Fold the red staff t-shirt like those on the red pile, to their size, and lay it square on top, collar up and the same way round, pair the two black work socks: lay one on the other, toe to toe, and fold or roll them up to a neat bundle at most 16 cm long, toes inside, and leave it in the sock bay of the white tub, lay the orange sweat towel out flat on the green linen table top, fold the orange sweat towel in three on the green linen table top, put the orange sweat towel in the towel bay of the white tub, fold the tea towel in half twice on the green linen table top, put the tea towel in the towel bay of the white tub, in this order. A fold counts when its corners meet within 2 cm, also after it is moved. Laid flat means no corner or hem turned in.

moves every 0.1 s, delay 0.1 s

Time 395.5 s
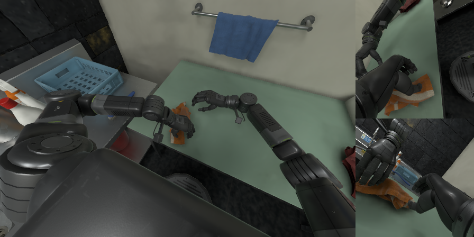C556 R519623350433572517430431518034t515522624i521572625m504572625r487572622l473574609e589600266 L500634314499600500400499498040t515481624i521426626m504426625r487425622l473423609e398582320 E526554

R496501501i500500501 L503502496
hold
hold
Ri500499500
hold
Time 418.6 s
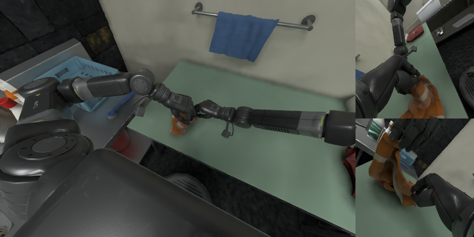C556 R519630343457586529429448548000t515546622i524556626m503555625r487550622l473552609e602557274 L504606317525597494406526522000t517461625i524447626m503450626r487453622l473451609e393571319 E526554

R506480512500498500500
R505479510
R504477509
R505477508500499500500e497483500
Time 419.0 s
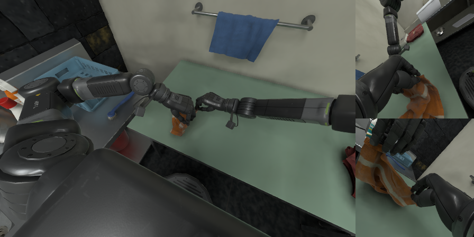C556 R522622348457586528428448547000t515546622i524556626m503555625r487550622l473552609e598547277 L504606317525597494406526522000t517461625i524447626m503450626r487453622l473451609e393571319 E526554

R504475507e498484499
R504475507500498500500e499486498
R503475506e497484500
R502478504
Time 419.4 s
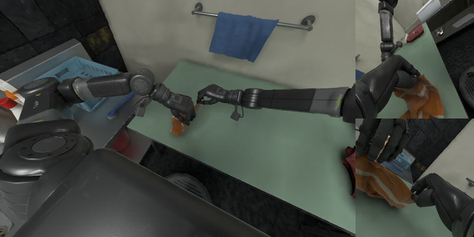C556 R523614351456586527427448546000t515546622i524556626m503555625r487550622l473552609e597541277 L504606317525597494406526522000t517461625i524447626m503450626r487453622l473451609e393571319 E526554

R500482502
R500487500501499500500
hold
hold
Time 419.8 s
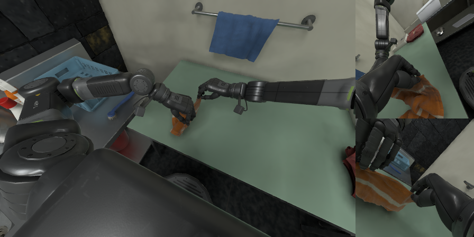C556 R523607352456586527427448545000t515546622i524556626m503555625r487550622l473552609e596536276 L504606317525597494406526522000t517461625i524447626m503450626r487453622l473451609e393571319 E526554

hold
R501499499
hold
hold
R501499499
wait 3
R502495500 L501495500500500499500
R502490501500501501500 L502491502500500498500
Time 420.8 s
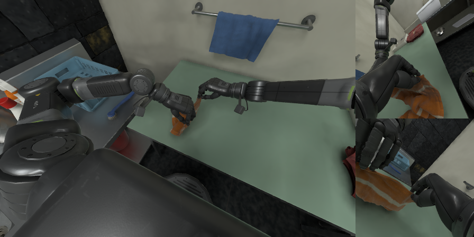C556 R523607352456586527427448544000t515546622i524556626m503555625r487550622l473552609e596535276 L504606317525597494406526522000t517461625i524447626m503450626r487453622l473451609e393571319 E526554

R504482504501501502500 L503483505499500495500
R505476506502502503500 L503476507498501493500
R506470509503502504500 L504470509498501492500
R506467510503502505500 L505468509498501491500
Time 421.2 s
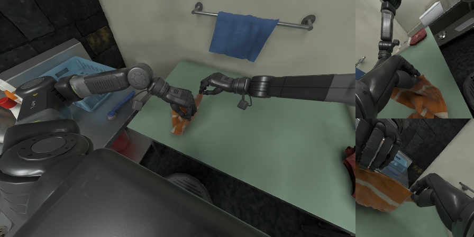C556 R525600354454584529429446545000t515546622i524556626m503555625r487550622l473552609e597533275 L505599319532595492408532522000t517461625i524447626m503450626r487453622l473451609e392570319 E526554

R507465510503502505500 L506467509497501490500
R507464509503502505500 L506466509497501490500
R507465508504502504500 L506466508498501490500i495521491
R507466507504502504500 L505466507498501490500
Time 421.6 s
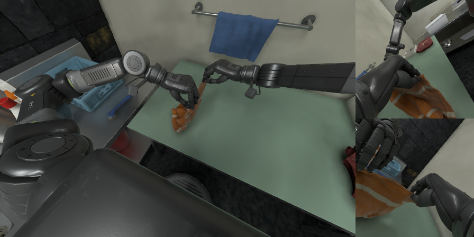C556 R527587359450580534434440545000t515546622i524556626m503555625r487550622l473552609e598529273 L507586323543590489413545522000t517461625i524447627m503450626r487453622l473451609e393569319 E526554

R507465507503502505500 L505466507498501490500
R506465506503502505500 L505466506497501491500
R506465506503502505500 L506466506497501491500e505498505
R506465505504502505500 L506467505498501491500
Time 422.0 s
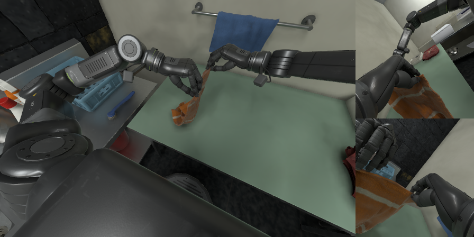C556 R529574362446575538439434543000t515546622i524556626m503555625r487550622l473552609e599525270 L509573326554583485420556521000t517460625i523446627m503449626r487453622l473451609e394570320 E526554

R507464505504502505500 L506466505498501491500
R507464504504501505500 L506466504498501492500
R507465504503501504500 L506465504497501492500
R507465504504502504500e498489495 L506465503497501492500
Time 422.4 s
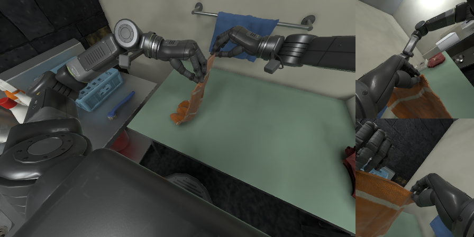C556 R531561365442569543444428541000t515546622i524556626m503555625r487550622l473552609e600522268 L512560328563576482427565521000t517460625i523446627m503449626r487453622l473451609e397569323 E526554

R508465503504502505500 L507466503497501491500
R508465502504502505500 L507466502498501491500
R508463501503502505500 L507465502498500491500e511497508
R508464501503502504500 L507466501498500492500e511495508
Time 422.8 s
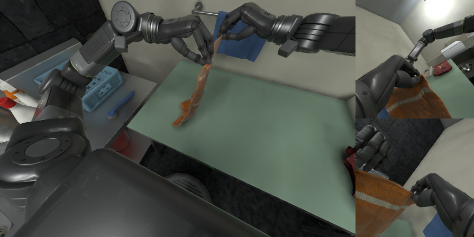C556 R534547366439564548450423539000t515546622i524556626m503555625r487550622l473552609e600518265 L514547330571567479435574519000t517460624i523446627m503449626r487453622l473451609e401570326 E526554

R508466501504502504500 L507468500498500492500e512496508
R507470500503501504500 L507471500498501493500e512499508
R505477500502501504500 L505477500498501495500
R504484499502501502500 L503485499499501497500
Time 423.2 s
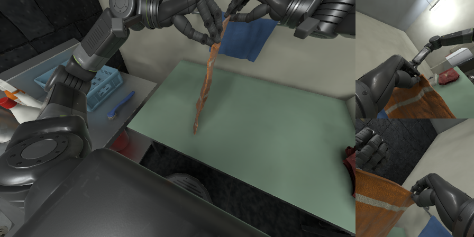C556 R536535367437559551455419537000t515546622i524556626m503555625r487550622l473552609e600515263 L517535331577560476443580517000t517460624i523446627m503449626r487453622l473451609e405569329 E526554

L502492498499500498500
R501496498
hold
hold
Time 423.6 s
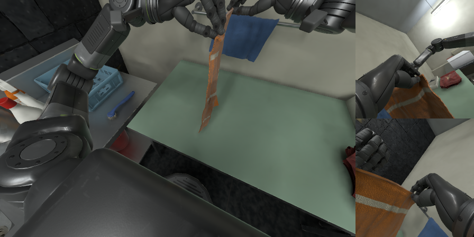C556 R537532368437557553456418536000t515546622i524556626m503555625r487550622l473552609e600514262 L518532331578558476445582517000t517460624i523446627m503449626r487453622l473451609e407568330 E526554

hold
hold
hold
hold
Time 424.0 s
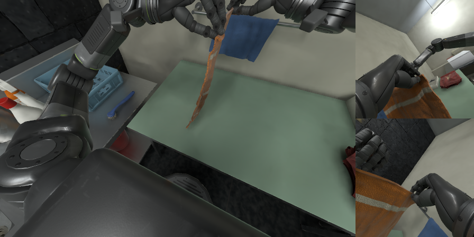C556 R537532368437557553456418536000t515546622i524556626m503555625r487550622l473552609e600514262 L518532331578557476445582516000t517460624i523446627m503449626r487453622l473451609e407568330 E526554

hold
hold
hold
hold
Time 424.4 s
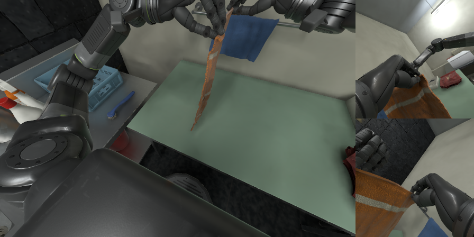C556 R537532368437557553456418536000t515546622i524556626m503555625r487550622l473552609e600514262 L518532331578557476445582516000t517460624i523446627m503449626r487453622l473451609e407568330 E526554

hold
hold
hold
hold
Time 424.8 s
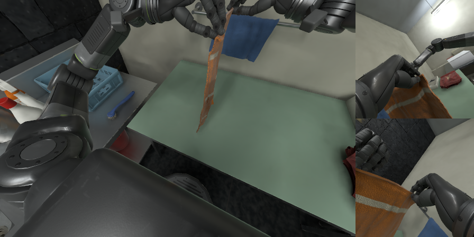C556 R537532368437557553456418536000t515546622i524556626m503555625r487550622l473552609e600514262 L518532331578557476445582516000t517460624i523446627m503449626r487453622l473451609e407568330 E526554

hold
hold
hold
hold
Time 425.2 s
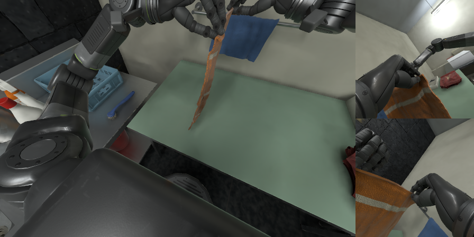C556 R537532368437557553456418536000t515546622i524556626m503555625r487550622l473552609e600514262 L518532331578557476445582516000t517460624i523446627m503449626r487453622l473451609e407568330 E526554

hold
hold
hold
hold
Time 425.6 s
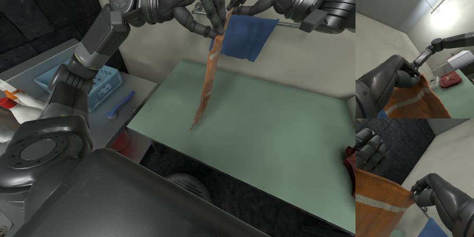C556 R537532368437557553456418536000t515546622i524556626m503555625r487550622l473552609e600514262 L518532331578557476445582516000t517460624i523446627m503449626r487453622l473451609e407568330 E526554

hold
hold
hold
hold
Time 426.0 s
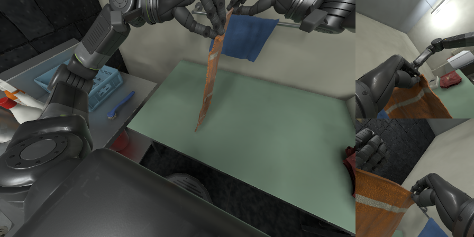C556 R537532368437557553456418536000t515546622i524556626m503555625r487550622l473552609e600514262 L518532331578557476445582516000t517460624i523446627m503449626r487453622l473451609e407568330 E526554

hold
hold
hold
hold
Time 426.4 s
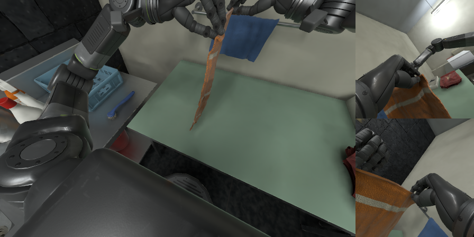C556 R537532368437557553456418536000t515546622i524556626m503555625r487550622l473552609e600514262 L518532331578557476445582516000t517460624i523446627m503449626r487453622l473451609e407568330 E526554

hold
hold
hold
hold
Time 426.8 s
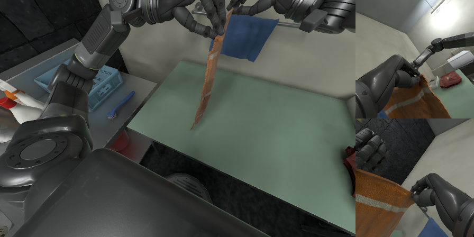C556 R537532368437557553456418536000t515546622i524556626m503555625r487550622l473552609e600514262 L518532331578557476445582516000t517460624i523446627m503449626r487453622l473451609e407568330 E526554

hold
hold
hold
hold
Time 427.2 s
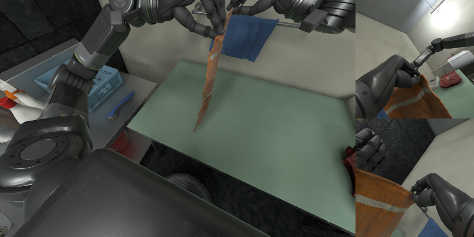C556 R537532368437557553456418536000t515546622i524556626m503555625r487550622l473552609e600514262 L518532331578557476445582516000t517460624i523446627m503449626r487453622l473451609e407568330 E526554

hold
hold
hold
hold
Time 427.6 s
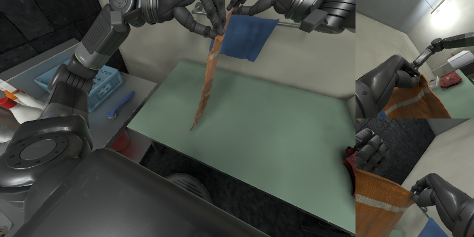C556 R537532368437557553456418536000t515546622i524556626m503555625r487550622l473552609e600514262 L518532331578557476445582516000t517460624i523446627m503449626r487453622l473451609e407568330 E526554

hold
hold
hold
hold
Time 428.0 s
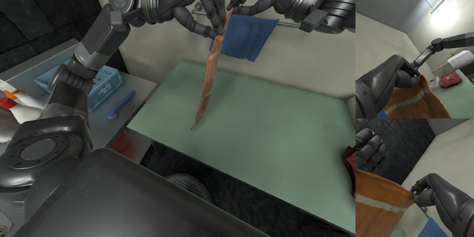C556 R537532368437557553456418536000t515546622i524556626m503555625r487550622l473552609e600514262 L518532331578557476445582516000t517460624i523446627m503449626r487453622l473451609e407568330 E526554

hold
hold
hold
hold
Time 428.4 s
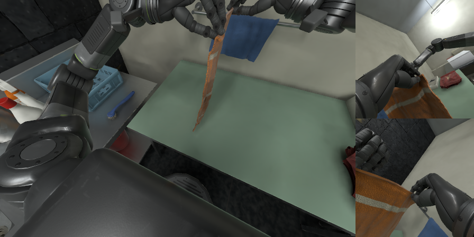C556 R537532368437557553456418536000t515546622i524556626m503555625r487550622l473552609e600514262 L518532331578557476445582516000t517460624i523446627m503449626r487453622l473451609e407568330 E526554

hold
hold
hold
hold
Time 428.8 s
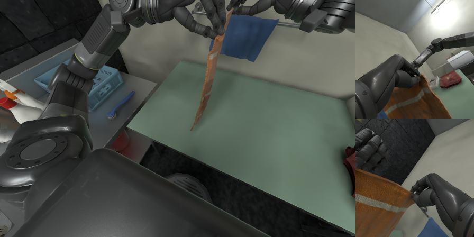C556 R537532368437557553456418536000t515546622i524556626m503555625r487550622l473552609e600514262 L518532331578557476445582516000t517460624i523446627m503449626r487453622l473451609e407568330 E526554

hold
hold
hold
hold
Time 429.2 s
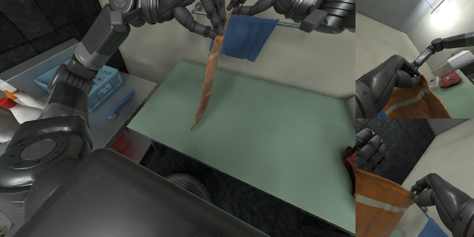C556 R537532368437557553456418536000t515546622i524556626m503555625r487550622l473552609e600514262 L518532331578557476445582516000t517460624i523446627m503449626r487453622l473451609e407568330 E526554

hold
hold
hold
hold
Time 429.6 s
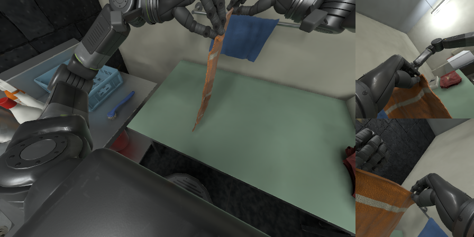C556 R537532368437557553456418536000t515546622i524556626m503555625r487550622l473552609e600514262 L518532331578557476445582516000t517460624i523446627m503449626r487453622l473451609e407568330 E526554

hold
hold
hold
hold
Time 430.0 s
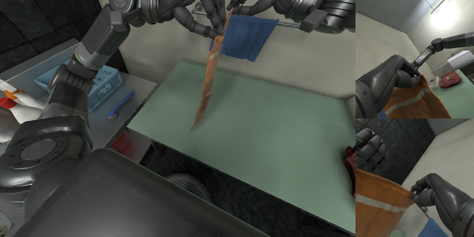C556 R537532368437557553456418536000t515546622i524556626m503555625r487550622l473552609e600514262 L518532331578557476445582516000t517460624i523446627m503449626r487453622l473451609e407568330 E526554

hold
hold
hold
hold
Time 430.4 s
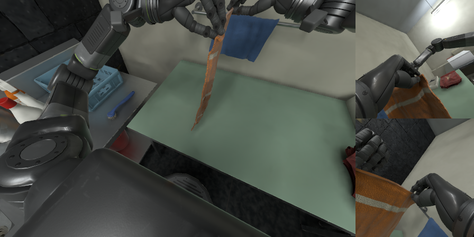C556 R537532368437557553456418536000t515546622i524556626m503555625r487550622l473552609e600514262 L518532331578557476445582516000t517460624i523446627m503449626r487453622l473451609e407568330 E526554

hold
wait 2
R498498500 L497498500
R493497502 L493497502
R485494506 L485495506
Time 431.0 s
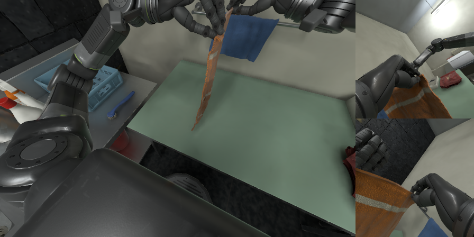C556 R536532368437557553456418536000t515546622i524556626m503555625r487550622l473552609e599514262 L517532331578557476445582517000t517460624i523446627m503449626r487453622l473451609e407568330 E526554

R478493510 L478494509
R473492513 L472493512501501500500
R470494514 L470494513
R470495515 L470495513500501500500
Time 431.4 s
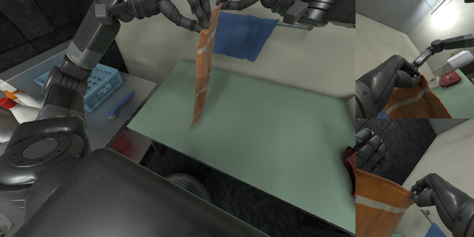C556 R528530372437557552456418536000t515546622i524556626m503555625r487550622l473552609e595514267 L508530335578558476445582517000t517460624i523446627m503449626r487453622l473451609e403569328 E526554

R470496515 L470496512e495509494
R470497514e479507519 L470498513500501500500e498513495
R469498514 L470499513e500514496
R467500514 L468501514500501501500e498510496
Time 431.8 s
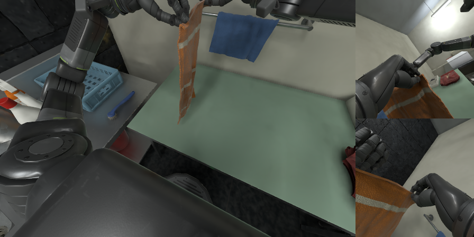C556 R516529378437558552456418537000t515546622i524556626m503555625r487550622l473552609e587515274 L497530341578557475446582518000t517460624i523446627m503449626r487453622l473451609e401572325 E526554

R466502515 L467502514e498510496
R471506512 L471505512501500502500e500510497
R481509508 L479508508501500502500
R499516499500500500500 L497515500501500503500
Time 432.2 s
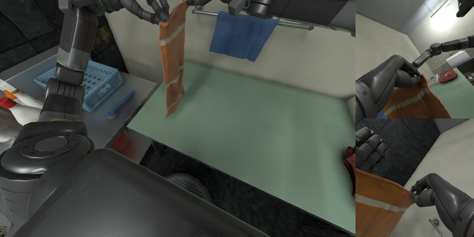C556 R504531384437558552455418536000t515546622i524556626m503555625r487550622l473552609e577518280 L485531346577558475445581518000t517460624i523446627m503449626r487453622l473451609e400575323 E526554

R515523492 L513521492501500504500
R525525488499499499500 L524524487501500504500
R526523487498499498500 L526523487502500504500
R525521487 L525522487502501504500
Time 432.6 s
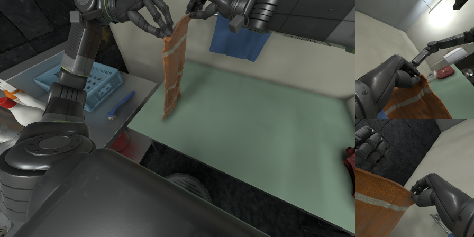C556 R509540382437558551455419537000t515546622i524556626m503555625r487550622l473552609e581522280 L489539344575562476441578519000t517460624i523446627m503449626r487453622l473451609e400578322 E526554

R524520486498499498500 L523520487502500504500
R524518486498499498500 L524518487501500504500
R523514487 L523515487501500504500
R519510490499500498500 L518510489501500503500
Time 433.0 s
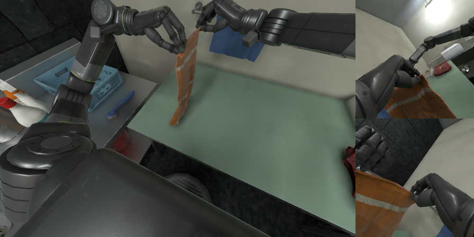C556 R518547377438561549452421539000t515546622i524556626m503555625r487550622l473552609e589524277 L498548340571566477437575521000t517460624i523446627m503449626r487453622l473451609e402581322 E526554

R513506493 L512506492e501499501
R506501496
hold
hold
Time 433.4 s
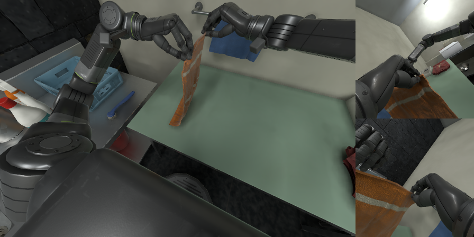C556 R522550375439563549451422539000t515546622i524556626m503555625r487550622l473552609e593525274 L502550338570568477435573521000t517460624i523446627m503449626r487453622l473451609e403582323 E526554

hold
hold
hold
hold
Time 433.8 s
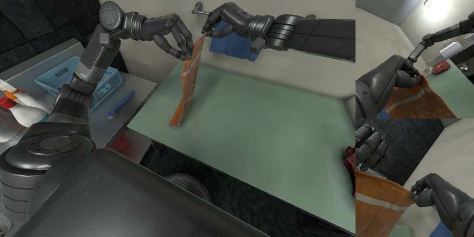C556 R522550375439563549451422539000t515546622i524556626m503555625r487550622l473552609e593525274 L502550338570568477435573521000t517460624i523446627m503449626r487453622l473451609e403582323 E526554

hold
hold
hold
hold
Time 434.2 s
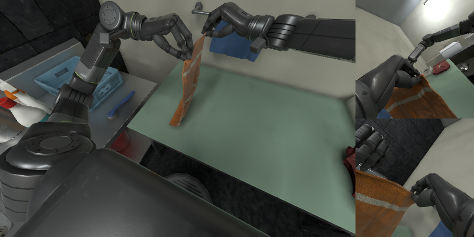C556 R522550375439563549451422539000t515546622i524556626m503555625r487550622l473552609e593525274 L502550338570568477435573521000t517460624i523446627m503449626r487453622l473451609e403582323 E526554

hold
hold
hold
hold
